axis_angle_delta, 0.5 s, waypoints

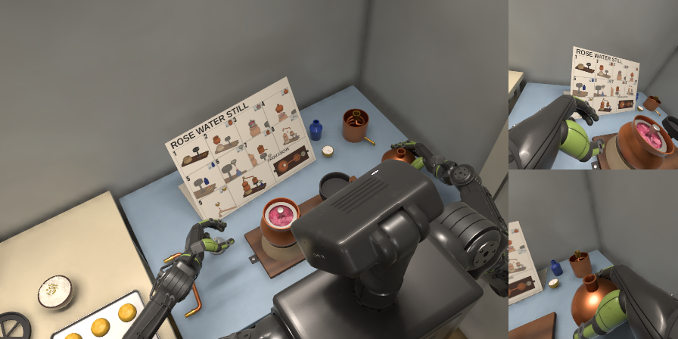R 432 -471 77, 53 58 -62, 79 -60 12, 96, tips 16 -8 124, 22 102 126, 2 106 126, -14 102 122, -28 100 105. L 442 99 176, 1 -81 -58, -100 0 -1, 32, tips 15 -23 124, 23 -70 125, 6 -70 125, -10 -40 66, -21 -39 59. Base. Camera -158 243 1274, 54 -23 -81, -49 -87 -9

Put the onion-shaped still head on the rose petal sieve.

right position: -0.1 1.6 1.9; rotation: -0.13 -0.19 0.97 1.2; gripper: 8.1; thumb: -0.2 3.6 0.2; index: -0.2 -1.9 0.3; middle: 0.3 -1.7 0.0; ring: 0.3 -0.8 0.1; little: 0.0 0.0 0.0
left position: 0.0 0.0 0.0; thumb: 0.0 0.0 0.0; index: 0.0 0.1 0.0; middle: 0.0 0.0 0.1; ring: 0.0 0.0 0.0; little: 0.0 0.0 0.0
base: 0.0 0.0 0.0
